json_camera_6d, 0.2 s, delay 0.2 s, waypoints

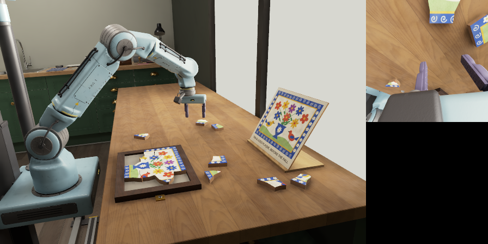R 23 -33 1171, 5 95 30, 97 2 -24, 62. Base. Camera 397, -5 -95 -30
{"arm": {"position": [0.023, -0.033, 1.171], "rotation": [0.236, -0.308, 0.922, 0.970, 0.024, -0.241], "gripper": 0.062}, "base": [0.000, 0.000, 0.000]}

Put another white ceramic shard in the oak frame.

{"arm": {"position": [0.058, -0.049, 1.236], "rotation": [0.308, -0.309, 0.900, 0.950, 0.048, -0.308], "gripper": 0.062}, "base": [0.000, 0.000, 0.000]}
